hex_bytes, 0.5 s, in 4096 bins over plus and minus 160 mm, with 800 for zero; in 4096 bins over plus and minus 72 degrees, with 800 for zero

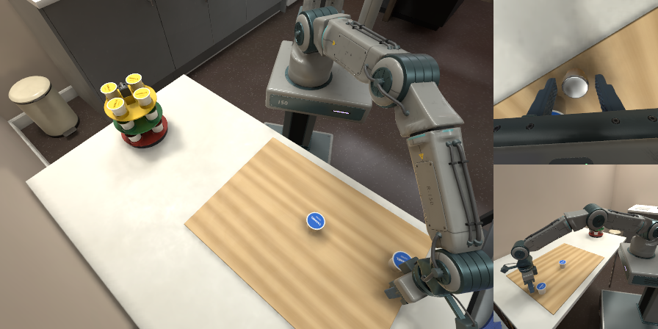R 349 705 98, 0 100 1, -92 0 -38, 52. Base. Camera 743, -2 84 54, 100 3 0

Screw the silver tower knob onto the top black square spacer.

8037FF820800800800E3E800800800
